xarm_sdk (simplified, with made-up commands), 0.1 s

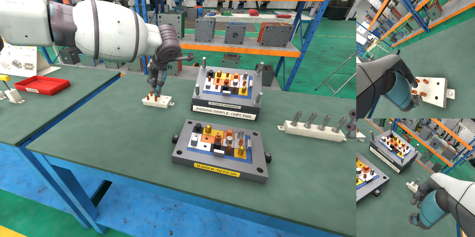R 623 -301 172, 0 0 -100, 98 18 0, 23, tips 21 37 153, 33 79 155, 9 80 155. L 867 313 73, -13 14 -98, -76 -65 0, 10, tips 21 -37 153, 24 -79 155, 8 -55 93. Base. Camera 260 25 425, 76 23 -61, 29 -96 0
right.set_servo_cartesian([623.4, -301.0, 172.0, 179.9, 0.1, 100.2])
right.set_gripper_position(162)
right.move_thumb(21.5, 36.5, 153.3)
right.move_index(33.4, 79.5, 155.0)
right.move_middle(8.8, 79.7, 154.6)
left.set_servo_cartesian([866.7, 313.1, 72.9, 179.8, 11.2, -49.4])
left.set_gripper_position(69)
left.move_thumb(21.2, -36.9, 152.7)
left.move_index(23.6, -79.4, 154.8)
left.move_middle(8.4, -54.5, 92.5)
base.move(0.0, 0.0, 0.0)

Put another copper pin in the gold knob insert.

right.set_servo_cartesian([623.6, -300.9, 171.9, 180.0, 0.1, 100.2])
right.set_gripper_position(165)
right.move_thumb(20.9, 35.7, 153.1)
right.move_middle(8.8, 80.1, 154.5)
left.set_servo_cartesian([867.3, 314.3, 56.9, 179.7, 11.2, -49.4])
left.set_gripper_position(71)
left.move_thumb(21.3, -36.8, 152.7)
left.move_index(23.5, -78.7, 154.7)
left.move_middle(8.3, -54.6, 92.7)
base.move(0.1, 0.0, 0.0)
